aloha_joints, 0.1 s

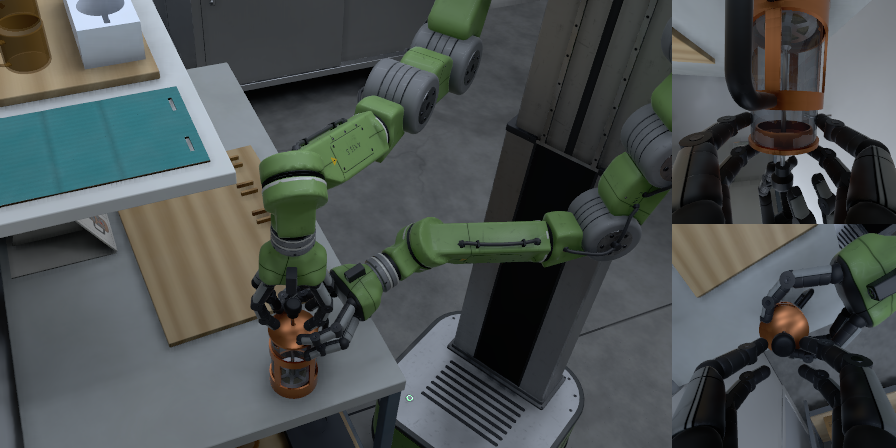R joints -10 23 62 20 131 132 11, 616 -103 1041, 0 0 -100, -65 76 0, 34, tips 18 -25 147, 18 25 146, -18 24 147, -18 -25 146. L joints -41 5 -1 90 117 34 138, 600 -113 981, 94 -27 -22, 28 96 0, 67, tips 19 41 147, 18 -42 147, -18 -34 146, -18 33 146. Torso joints 798. Base. Camera 1134 372 1901, -57 -44 -69, -65 76 4
[-0.707, 0.091, -0.012, 1.566, 2.039, 0.596, 2.401, 0.54, 0.019, 0.041, 0.147, 0.018, -0.042, 0.147, -0.018, -0.034, 0.146, -0.018, 0.033, 0.146, -0.176, 0.408, 1.074, 0.349, 2.292, 2.311, 0.194, 0.27, 0.018, -0.025, 0.147, 0.018, 0.025, 0.146, -0.018, 0.024, 0.147, -0.018, -0.025, 0.146, 0.798, 0.000, 0.000, 0.000]

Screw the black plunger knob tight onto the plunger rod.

[-0.707, 0.091, -0.012, 1.566, 2.039, 0.596, 2.401, 0.41, 0.019, 0.034, 0.146, 0.019, -0.031, 0.146, -0.018, -0.031, 0.146, -0.018, 0.031, 0.146, -0.188, 0.370, 1.166, 0.273, 2.318, 2.274, -0.266, 0.27, 0.018, -0.025, 0.147, 0.018, 0.025, 0.146, -0.018, 0.024, 0.147, -0.018, -0.025, 0.146, 0.798, 0.000, 0.000, 0.000]
